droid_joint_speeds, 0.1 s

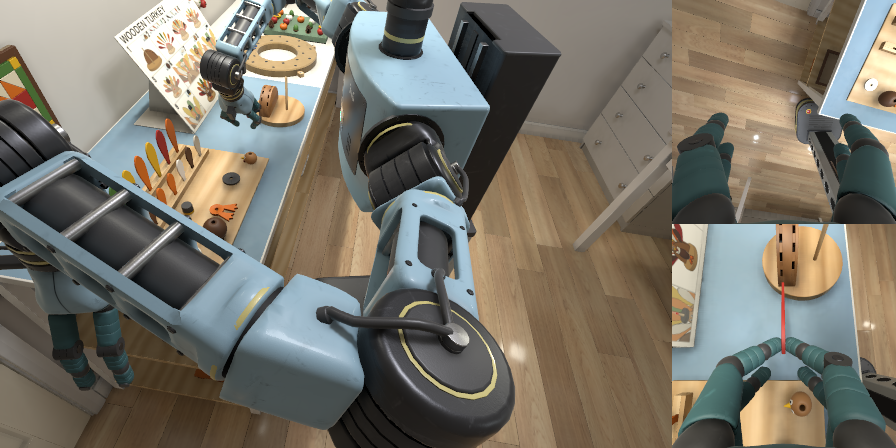R joints 111 63 -130 128 -102 97 78, 340 -343 884, -13 -49 -86, -97 24 0, 0, tips 19 -8 131, 19 7 131, -19 23 131, -19 -23 131. L joints 139 71 -122 108 -71 99 -56, 420 343 1073, 0 0 -100, 0 -100 0, 112, tips 19 66 131, 19 -66 131, -19 -66 131, -19 66 131. Torso joints 672. Base. Camera 231 551 1468, -13 -64 -75, -99 11 8

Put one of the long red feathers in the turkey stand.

[-0.01, 0.02, 0.01, 0.00, -0.01, 0.01, -0.01, 1.00, 0.000, 0.000, 0.000, 0.000, 0.000, 0.000, 0.000, 0.000, 0.000, 0.000, 0.000, 0.000, 0.00, 0.00, 0.00, 0.00, 0.00, 0.00, 0.01, 0.00, 0.000, 0.000, 0.000, 0.000, 0.000, 0.000, 0.000, 0.000, 0.000, 0.000, 0.000, 0.000, 0.000, 0.000, 0.000, 0.00]
